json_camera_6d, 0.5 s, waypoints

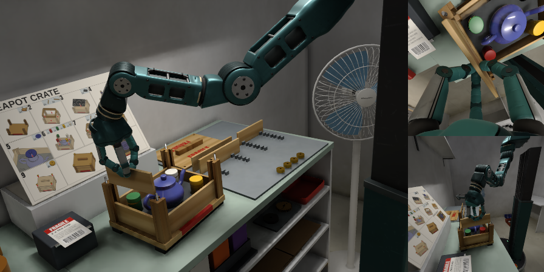R -197 90 929, 22 89 41, 97 -16 -19, 5, tips 0 -8 150, 14 8 152, -7 4 149. Base. Camera 619, -11 -92 -37
{"arm": {"position": [-0.197, 0.090, 0.929], "rotation": [0.103, -0.436, 0.894, 0.970, -0.155, -0.188], "gripper": 0.005, "thumb": [0.000, -0.008, 0.150], "index": [0.014, 0.008, 0.152], "middle": [-0.007, 0.004, 0.149]}, "base": [0.000, 0.000, 0.000]}

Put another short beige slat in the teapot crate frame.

{"arm": {"position": [-0.198, 0.097, 0.933], "rotation": [0.107, -0.447, 0.888, 0.972, -0.139, -0.187], "gripper": 0.000, "thumb": [0.000, -0.002, 0.147], "index": [0.000, 0.000, 0.144], "middle": [-0.001, 0.000, 0.145]}, "base": [0.000, 0.000, 0.000]}
